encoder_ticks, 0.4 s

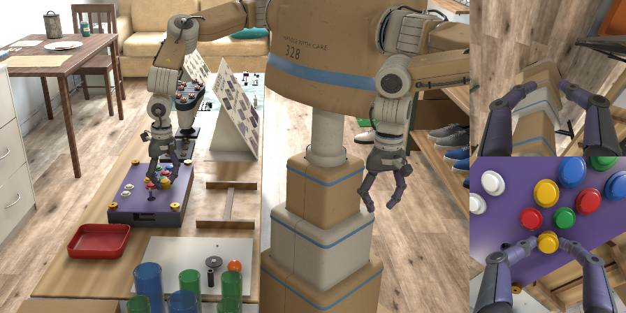R joints 85 10 -119 58 -62 10 -46, 474 -205 71, 2 -1 -100, -99 -14 -2, 27, tips 0 -23 146, 0 21 146. L joints 101 68 -114 137 -77 -8 -44, 246 369 162, 0 0 -100, 93 -37 0, 32, tips 0 24 146, 0 -24 147. Torso joints 589. Base. Camera 1116 912 749, -57 -70 -43, -77 64 -2
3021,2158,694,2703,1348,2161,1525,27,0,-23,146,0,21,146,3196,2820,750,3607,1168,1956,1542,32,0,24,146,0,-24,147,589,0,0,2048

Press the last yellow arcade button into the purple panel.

3020,2159,694,2705,1348,2160,1525,31,0,-26,146,0,23,146,3197,2820,750,3607,1168,1956,1542,32,0,24,146,0,-25,146,589,0,0,2048
